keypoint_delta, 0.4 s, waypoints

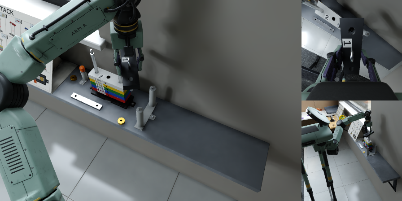R -54 517 484, 0 100 0, 99 0 12, 50. Base. Camera 806, 2 83 56, 100 -2 0

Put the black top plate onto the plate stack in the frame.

R430500540521500474479500526 B500500500
